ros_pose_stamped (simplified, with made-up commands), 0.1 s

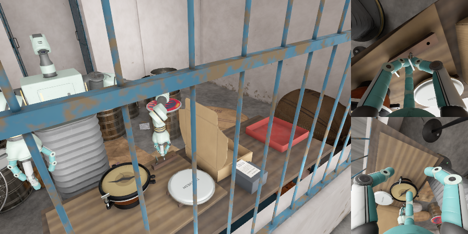R 611 -162 366, 0 -1 -100, -99 11 0, 74, tips 0 -45 146, 39 22 147, -39 22 147. L 442 387 94, -1 2 -100, 2 100 2, 0, tips 0 12 146, 5 -3 146, -5 -4 146. Base. Camera 1303 -79 822, -74 49 -46, 57 82 -6
right_pose: {position: {x: 0.6113, y: -0.1621, z: 0.3659}, orientation: {x: 0.668, y: -0.744, z: 0.003, w: 0.001}}
right_gripper: {position: 0.0736}
right_thumb: {thumb_x: 0.0000, thumb_y: -0.0449, thumb_z: 0.1464}
right_index: {index_x: 0.0388, index_y: 0.0223, index_z: 0.1467}
right_middle: {middle_x: -0.0388, middle_y: 0.0223, middle_z: 0.1467}
left_pose: {position: {x: 0.4425, y: 0.3866, z: 0.0938}, orientation: {x: -0.011, y: -1.000, z: -0.012, w: 0.007}}
left_gripper: {position: 0.0001}
left_thumb: {thumb_x: 0.0000, thumb_y: 0.0119, thumb_z: 0.1461}
left_index: {index_x: 0.0046, index_y: -0.0025, index_z: 0.1459}
left_middle: {middle_x: -0.0054, middle_y: -0.0045, middle_z: 0.1459}
base: {forward: 0.0000, left: 0.0000, turn_left: 0.000}

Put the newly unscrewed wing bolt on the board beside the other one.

right_pose: {position: {x: 0.6112, y: -0.1620, z: 0.3660}, orientation: {x: 0.668, y: -0.744, z: 0.002, w: 0.000}}
right_gripper: {position: 0.0741}
right_thumb: {thumb_x: 0.0000, thumb_y: -0.0446, thumb_z: 0.1464}
right_index: {index_x: 0.0388, index_y: 0.0229, index_z: 0.1467}
right_middle: {middle_x: -0.0388, middle_y: 0.0229, middle_z: 0.1467}
left_pose: {position: {x: 0.4424, y: 0.3867, z: 0.0876}, orientation: {x: -0.011, y: -1.000, z: -0.012, w: 0.007}}
left_gripper: {position: 0.0189}
left_thumb: {thumb_x: 0.0000, thumb_y: -0.0089, thumb_z: 0.1337}
left_index: {index_x: -0.0196, index_y: 0.0115, index_z: 0.1263}
left_middle: {middle_x: 0.0178, middle_y: 0.0105, middle_z: 0.1260}
base: {forward: 0.0000, left: 0.0001, turn_left: 0.000}
